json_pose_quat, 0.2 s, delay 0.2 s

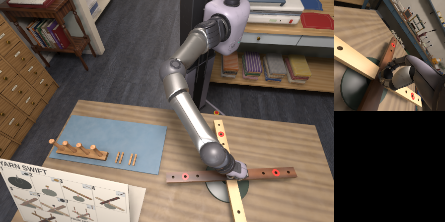R 498 -444 97, -2 -1 -100, 76 64 -2, 24, tips 13 22 104, 21 58 105, 5 60 104, -8 33 53. Base. Camera 507 -710 756, -46 33 -83, 63 77 -5
{"arm": {"position": [0.498, -0.444, 0.097], "rotation": [0.008, -0.421, -0.907, 0.007], "gripper": 0.024, "thumb": [0.013, 0.022, 0.104], "index": [0.021, 0.058, 0.105], "middle": [0.005, 0.060, 0.104], "ring": [-0.008, 0.033, 0.053]}, "base": [0.000, 0.000, 0.000]}

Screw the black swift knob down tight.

{"arm": {"position": [0.499, -0.442, 0.097], "rotation": [0.005, -0.767, -0.641, 0.000], "gripper": 0.010, "thumb": [0.015, 0.044, 0.096], "index": [0.018, 0.044, 0.101], "middle": [0.004, 0.050, 0.101], "ring": [-0.008, 0.034, 0.050]}}
